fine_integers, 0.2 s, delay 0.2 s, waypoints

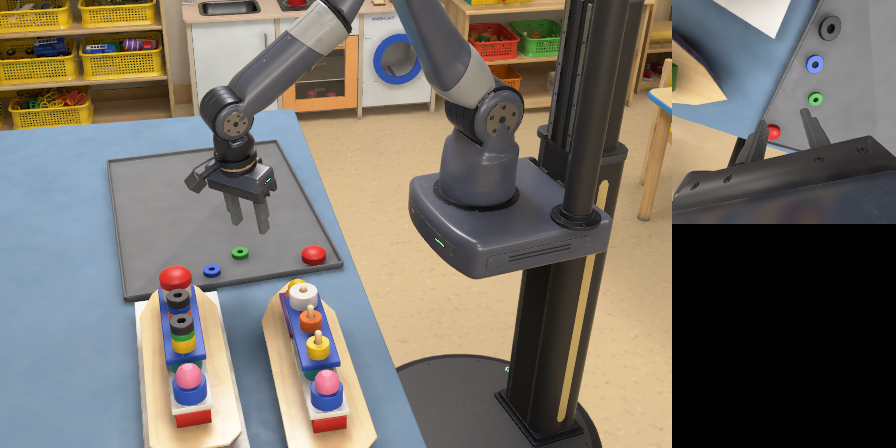R 505 3 125, -15 -13 -98, 63 -78 0, 46. Base. Camera 794 1232 865, -29 -81 -51, -94 34 0
50508,312,12475,28824,10248,-2867,4638,0,0,0

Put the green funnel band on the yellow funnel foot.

50725,-7466,7849,28812,10137,-2861,4638,16,-87,0
